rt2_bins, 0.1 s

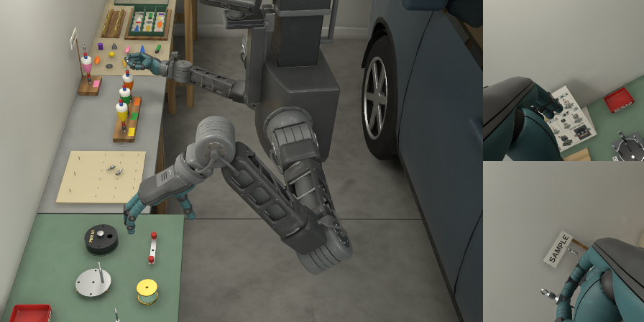R 484 -646 205, 91 39 10, 39 -92 3, 0, tips 17 36 106, 19 56 108, 6 45 63, -11 43 56. L 382 529 552, 0 0 -100, -100 0 0, 96, tips 15 12 123, 21 -106 124, 4 -106 125, -13 -107 122. Base. Camera 375 1339 1389, -14 -75 -65, -99 15 4

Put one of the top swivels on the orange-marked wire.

0 128 128 127 128 128 128 255 128 128 128 128 128 128 128 128 128 128 128 128 128 128 128 128 128 128 0 128 128 128 128 128 128 128 128 128 128 128 128 128 128 128
